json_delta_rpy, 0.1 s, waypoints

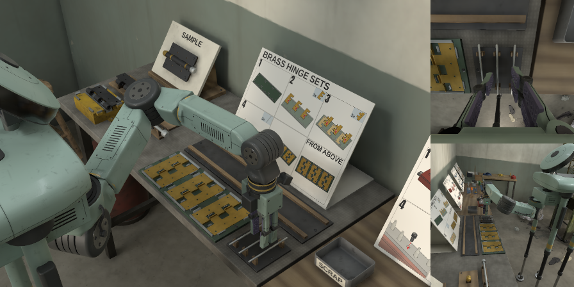R 587 -192 62, -1 1 -100, -2 -100 -1, 36. Camera -57 -908 1025, 48 65 -59, 78 -62 -5

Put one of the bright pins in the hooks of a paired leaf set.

{"arm": {"position": {"x": -0.6, "y": -23.3, "z": -1.9}, "rotation": {"roll": -0.3, "pitch": -0.3, "yaw": -0.4}, "grip": 0.29}}
